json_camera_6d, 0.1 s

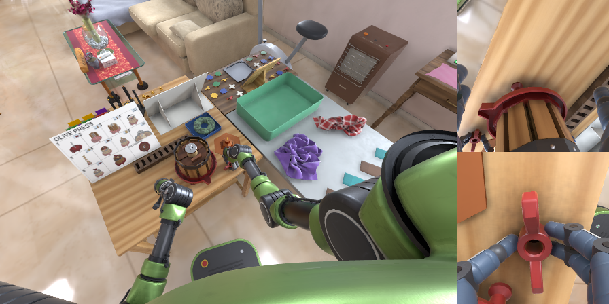R 11 73 1096, 0 51 86, 72 60 -36, 26, tips 0 -22 145, 12 20 146, -12 21 146. L -257 179 844, -13 31 94, -85 -52 5, 126, tips 0 75 145, 12 -74 146, -12 -74 146. Base. Camera 1757, 0 -51 -86
{"right": {"position": [0.011, 0.073, 1.096], "rotation": [0.698, -0.616, 0.364, 0.716, 0.600, -0.357], "gripper": 0.026, "thumb": [0.000, -0.022, 0.145], "index": [0.012, 0.020, 0.146], "middle": [-0.012, 0.021, 0.146]}, "left": {"position": [-0.257, 0.179, 0.844], "rotation": [-0.505, 0.796, -0.335, -0.853, -0.520, 0.050], "gripper": 0.126, "thumb": [0.000, 0.075, 0.145], "index": [0.012, -0.074, 0.146], "middle": [-0.012, -0.074, 0.146]}, "base": [0.000, 0.000, 0.000]}

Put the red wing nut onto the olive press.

{"right": {"position": [0.011, 0.073, 1.095], "rotation": [0.699, -0.616, 0.365, 0.716, 0.600, -0.357], "gripper": 0.011, "thumb": [0.000, -0.011, 0.141], "index": [0.012, 0.012, 0.144], "middle": [-0.012, 0.011, 0.143]}, "left": {"position": [-0.257, 0.179, 0.844], "rotation": [-0.505, 0.796, -0.335, -0.853, -0.520, 0.049], "gripper": 0.126, "thumb": [0.000, 0.075, 0.145], "index": [0.012, -0.074, 0.146], "middle": [-0.012, -0.074, 0.146]}, "base": [0.000, 0.000, 0.000]}
